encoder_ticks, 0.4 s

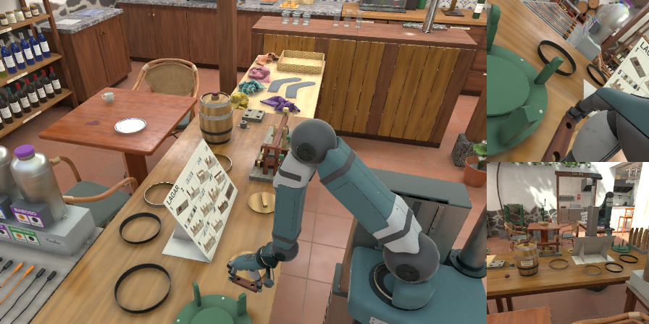R joints 100 42 138 -37 0, 4 -404 86, 0 0 -100, -18 -98 0, 84, tips 15 -3 124, 21 97 127, 4 95 125. Torso joints 758. Base. Camera 683 -202 1049, -78 -24 -57, -30 95 0
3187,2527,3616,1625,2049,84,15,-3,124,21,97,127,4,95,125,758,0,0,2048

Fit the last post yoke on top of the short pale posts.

3187,2344,3615,1810,2049,69,15,17,125,20,91,128,4,87,125,758,0,0,2048
